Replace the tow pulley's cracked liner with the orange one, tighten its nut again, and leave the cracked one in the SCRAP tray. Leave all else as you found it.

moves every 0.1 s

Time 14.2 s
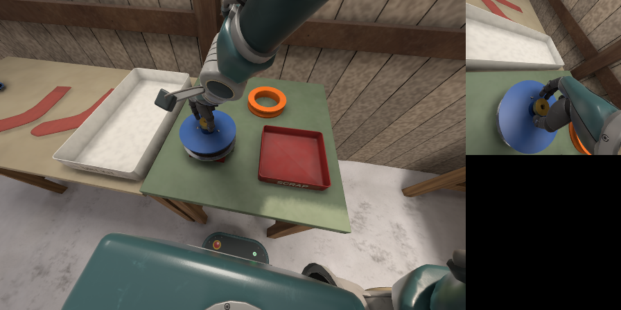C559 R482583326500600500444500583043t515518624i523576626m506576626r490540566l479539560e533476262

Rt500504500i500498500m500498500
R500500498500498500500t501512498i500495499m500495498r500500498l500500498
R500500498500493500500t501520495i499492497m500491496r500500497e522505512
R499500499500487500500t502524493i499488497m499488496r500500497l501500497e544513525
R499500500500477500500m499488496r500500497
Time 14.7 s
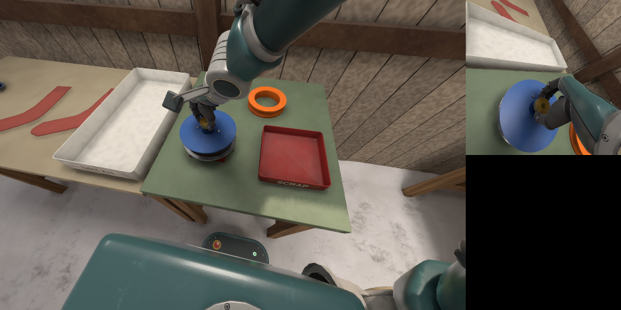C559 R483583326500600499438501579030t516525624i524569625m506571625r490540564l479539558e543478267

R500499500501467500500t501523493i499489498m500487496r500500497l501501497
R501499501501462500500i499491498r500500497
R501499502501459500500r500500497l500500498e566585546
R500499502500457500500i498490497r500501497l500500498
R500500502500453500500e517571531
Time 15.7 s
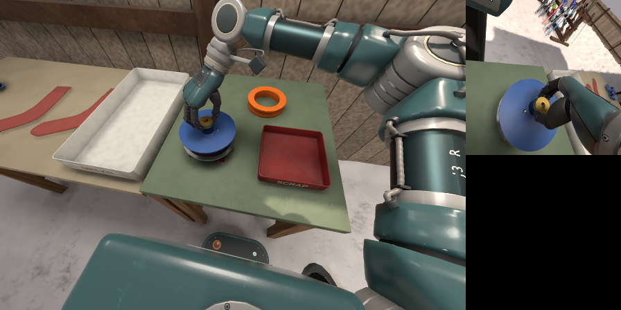C559 R483583326500600500420500440029t518526624i524569625m506571625r490541557l478541552e568536304

R497500500501442499500e445507514
R497500499501442499500m500486495r499501499e443499510
R496500499501442499500e445494505
R496500499500442499500e450486499
R496500498501442499500e453467492
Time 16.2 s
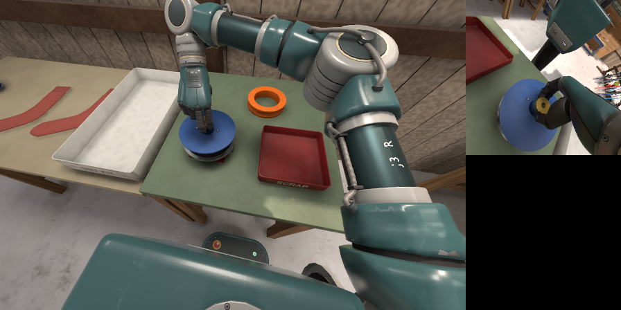C559 R483583326499600500519500402029t516526624i524568625m506571625r490542556l478541551e542535308

R496500498501441499500e458457486
R497499497501449499500e469464486
R497500497500463499500e481479490
R498500497500478500500
R498500497500490500500
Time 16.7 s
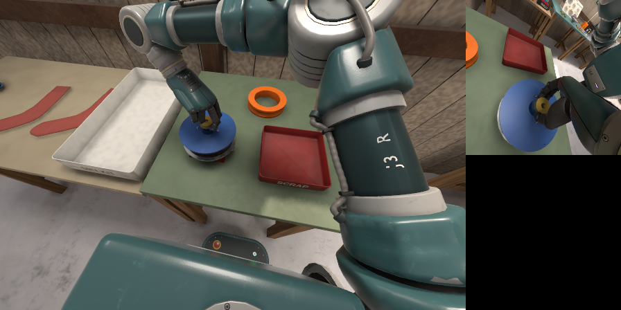C559 R483583327500600500579500438029t516526624i524568625m506571625r490542556l478541551e530521303

hold
hold
R498500497500501500500t499512497i499495499m500493498
R498500497500504500500t500499500i500499500m500499500
R497500497500513500500i500501500m500501500
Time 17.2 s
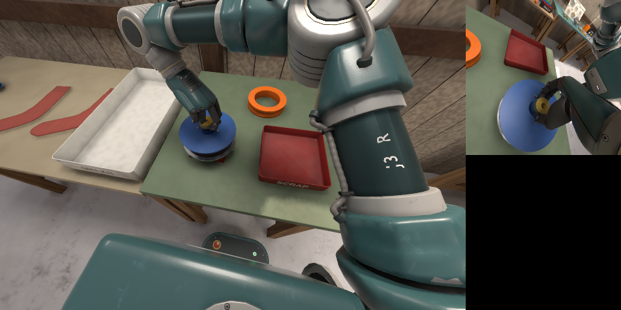C559 R483582327500600500580500440031t516524624i525568625m506571625r490542556l478541551e530521303

R497500497500524500500t500499500i500502500m500502500
R498500497500538501500t500499500i500502500m500502500e516523511
R499500498500550501500t500498500i499502500m500502500e529534514
R501501499499556500500t500494500i499504500m500505500r500500503l500500502e537533511
R501500499499557500500t499495500i499505500m500503500r500499503l500499503
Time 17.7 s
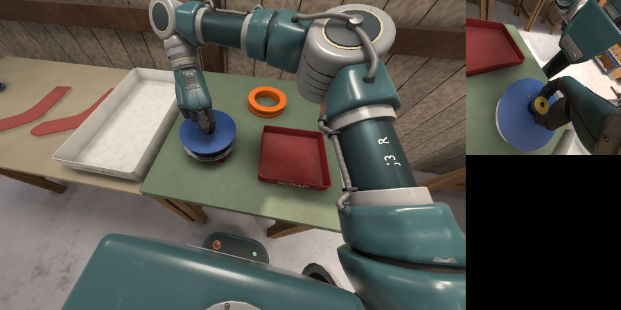C559 R482583326500600500523500403039t516521624i524574625m506576625r490542557l478541551e541532307

R501499498500557500500t499496500i499503500r500498507l501497504e548516501
R500499498500557500500r500500504l501498505
R500499499500557501500r500500503l500500503e552500491
R500499499500557501500r500500502l500501503
R500499498500556501500r500500502l501500502e549484481
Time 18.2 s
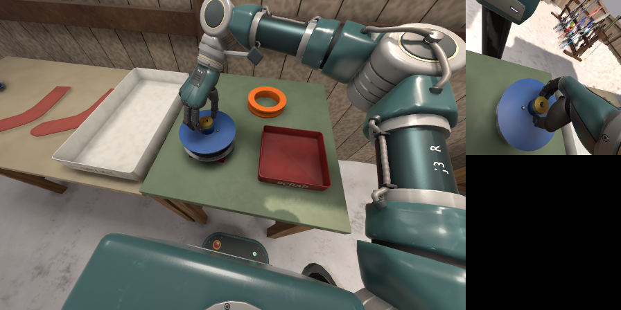C559 R482583326500600500437500422045t515517624i523577625m506577625r490541563l478539557e566535304

R500499498500556501500r500500502
R499499498500555501500r500500502e533464474
R499500498500554501500l500500501
R498500498501550500500r500499501e500438470
R497500498501546500500
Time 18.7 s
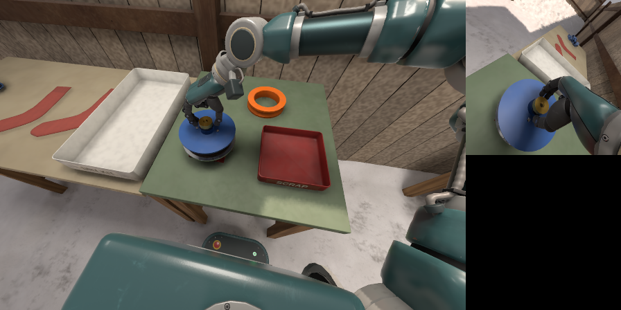C559 R482583326500600499401500517045t515517624i523577625m506577625r490541566l478539560e578514292

R497499498500543500500e454418460
R497500497500541501500
R498500498500541500500
R499500498500538500500e398451441
R500499500500526500500
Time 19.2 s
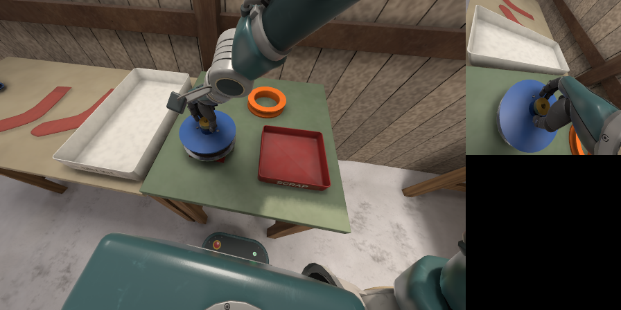C559 R482583326500600500433500574045t515517624i523577625m506577625r490540566l478539560e540478266

hold
hold
hold
hold
hold
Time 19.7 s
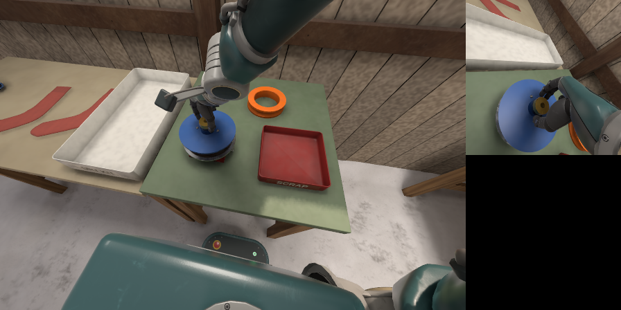C559 R483583326500600500446500584045t515517624i523577625m506577625r490540566l478539560e534476262

hold
Rt500503500i500497500m500497500
R500500499500499500500t500508500i500492500m500491500
Rt500503500i500499500m500499500
R500500499500498500500t501511498i500495499m500495498r500500498l501500498e513503507
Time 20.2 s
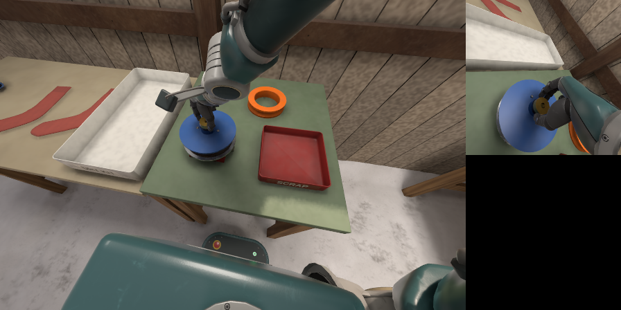C559 R483583326500600500445500583036t515522624i524572626m507573626r490540566l478539560e535476262

R500500499500493500500t501518496i499492498m499492497r500500497l501500497e529508517
R500499499500487500500t501519495i499490498m499490497r500500497e550517529
R500499500500477500500r500500497l501500497
R500499501501468500500t501520494i499489498m500488497r500500497
R501499502501463500500t501523493r500500497l500500498
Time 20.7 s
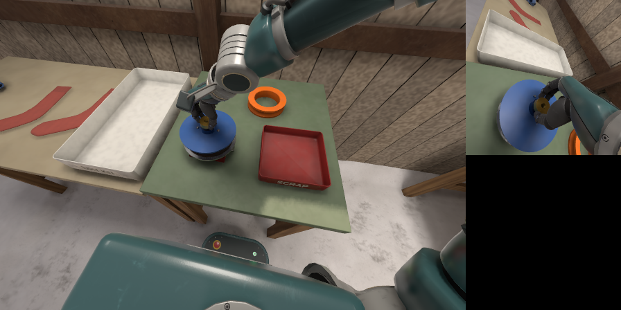C559 R482583326501600500422501562030t517525624i524569625m505571625r490540561l479539556e564490280

R501499501501461500500t499523493r500500497l500500498e559579540
R500499501500459500500t497523493l500500498
R500500501500455500500r500501498l500501498e517568529
R500500502500450500500
R499500501500445499500t496521493i498489497m501488496r500501498l500501498e480548527
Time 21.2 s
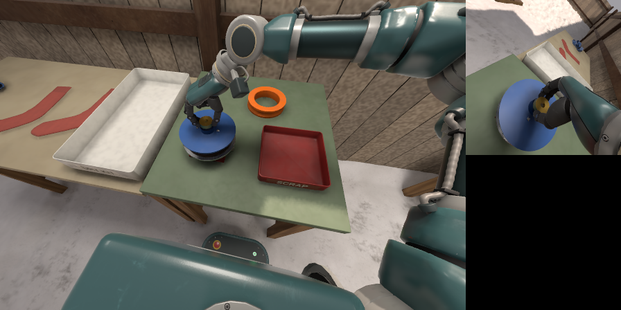C559 R482583326500600500400500491029t519527624i524570625m505571625r490540558l478540553e580526297

R498500501500442499500
R498500500500441500500e454525524
R497500500500442500500t495521493r500502499l500501499
R497500500501442499500e443507516
R497500499501442499500e442498511
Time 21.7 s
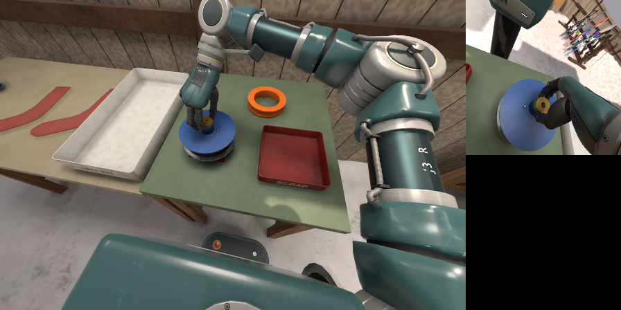C559 R483583326499600500446499416029t516527624i524570625m507572625r490542556l478541551e559539307

R496500499501442499500e444493506
R496500498501442499500e449487501
R496500498501441498500e451468493
R495500497501441498500e456455485
R496500497501447499500t500522493i499491498r499501500e465460485
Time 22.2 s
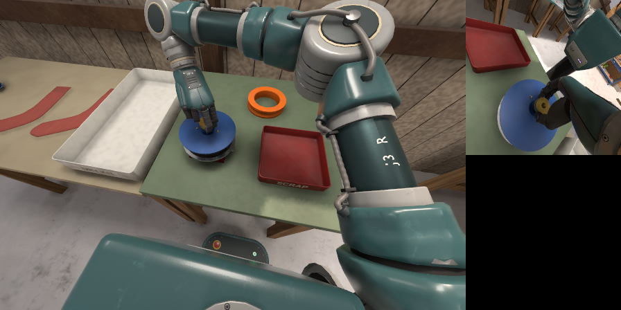C559 R483583326499600500544500410029t514526624i524569625m507572625r490542556l478542551e535527305

R497500497501460499500e479476489
R497500497501475499500
R498500497501488499500
hold
R498500497500499500500
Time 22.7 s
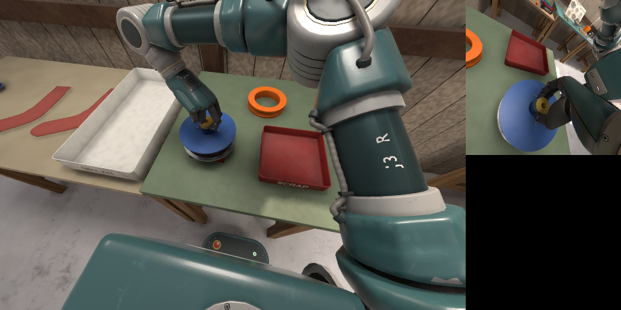C559 R483582327500600500582500442029t515526624i524569625m507571625r490543556l478542550e530521303

hold
hold
R498500496501501500500t500514497i499494499m500492498
R498500496501504500500t500502500i500499500m500499500
R498500496500513500500t500499500i500501500m500501500
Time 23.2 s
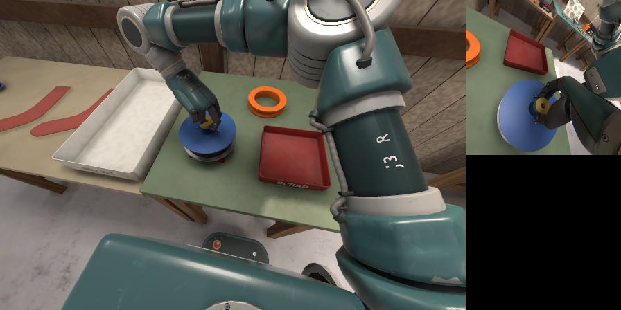C559 R482582326500600500579500439032t515524624i525569625m507572625r490543556l478542550e530521303

R498500497500525500500t500499500i500502500m500502500
R498501498500539500500t500499500i500502500m500502500e515522509
R499501498500551501500t500499500i499502500m500502500e529533513
R501501499500557501500t500494500i499505500m500505500r500498502l500499502e540533511
R502499499500558500500t500493500m500503500r500498504l500499503
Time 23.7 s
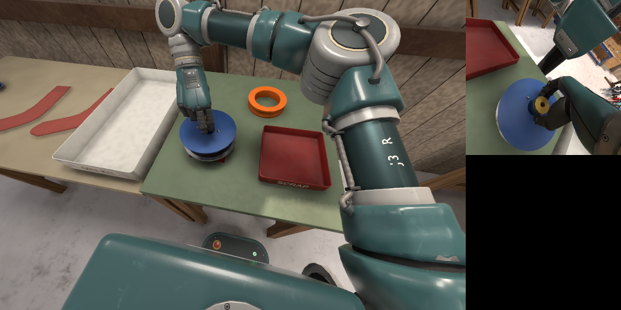C559 R482583326500600500522500402040t515520624i524574625m507576625r490543556l478541551e541532307

R501499498499558500500t500495500i500503500r500498507l501498506e548516501
R500498498500558501500t500499500m499499500l501500504
R500499499500558501500l500500502e554499490
R500499498500558501500r500500502l500500502
R499499498500558501500r500500502e549483480
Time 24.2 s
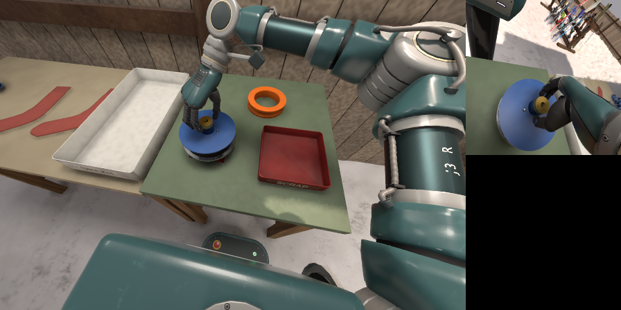C559 R482583326500600500421500439045t515517624i524577625m506577625r490541564l478540557e567534304

R499499499500557501500r500500502
R499499499500555501500l501500501e530461473
R498499498501553501500
R497499498501550500500r500500501l501500501
R497499497500547500500e473425465
